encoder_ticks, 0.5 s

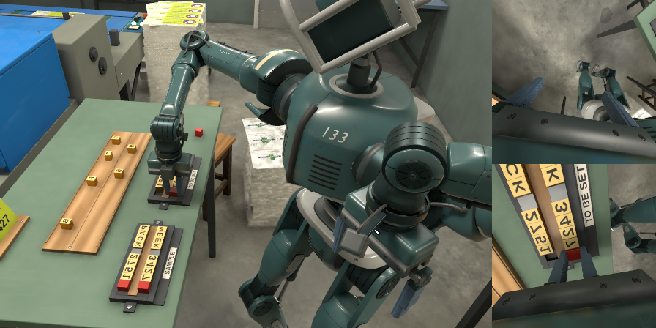R joints 93 80 -117 130 -105 72 -4, 308 -317 913, -1 0 -100, -83 55 1, 23. L joints 17 119 21 139 -43 91 -129, 223 273 1193, 0 0 -100, 0 -100 0, 110. Torso joints 448. Base. Camera 548 459 1639, -41 -67 -62, -87 50 4
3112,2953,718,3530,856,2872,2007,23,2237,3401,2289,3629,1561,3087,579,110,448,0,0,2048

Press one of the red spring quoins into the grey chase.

3088,2942,708,3512,838,2846,2008,14,2226,3410,2296,3624,1564,3082,576,110,447,0,0,2048
